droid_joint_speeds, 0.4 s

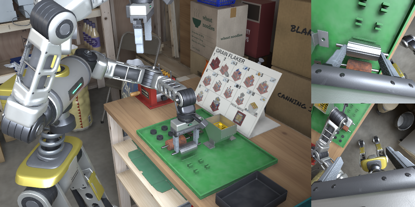R joints 157 -4 -119 60 -19 104 -125, 340 39 506, 0 0 -100, 0 -100 0, 110. L joints 60 33 -67 96 -114 98 6, 455 145 60, 0 1 -100, -77 -64 0, 78. Torso joints 448. Base. Camera 564 -904 817, -18 86 -48, 98 18 -5

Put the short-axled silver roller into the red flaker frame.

[0.00, -0.01, 0.00, -0.01, 0.00, 0.01, 0.00, 0.00, 0.45, 0.33, -0.04, 0.29, 0.51, 0.18, 0.09, 0.39, -0.001, 0.000, 0.000, 0.000]
